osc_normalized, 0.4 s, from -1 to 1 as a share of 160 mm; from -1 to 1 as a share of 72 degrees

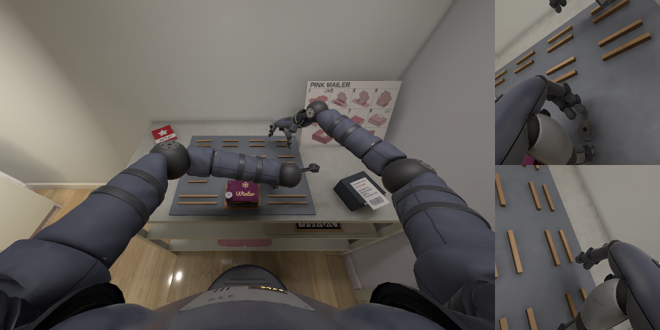R 681 -150 89, 1 2 -100, 71 71 2, 95, tips 16 -9 124, 24 102 126, 7 102 126, -10 40 66, -21 39 59. L 492 -101 39, 0 0 -100, -97 -26 0, 39, tips 15 -20 124, 24 -74 125, 6 -74 125, -10 -40 66, -21 -39 59. Base. Head 0 52. Camera 125 0 616, 61 0 -79, 0 -100 0

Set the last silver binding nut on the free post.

[0.000, 0.000, 0.000, 0.000, 0.000, 0.000, -0.98, 0.000, 0.000, 0.000, 0.000, 0.000, 0.000, 0.000, 0.000, 0.000, 0.000, 0.000, 0.000, 0.000, 0.000, 0.000, 0.002, -0.002, -0.069, 0.000, 0.000, 0.000, 0.18, 0.000, 0.000, 0.000, 0.000, 0.000, 0.000, 0.000, 0.000, 0.000, 0.000, 0.000, 0.000, 0.000, 0.000, 0.000, 0.000, 0.000, 0.000, 0.000, 0.000]
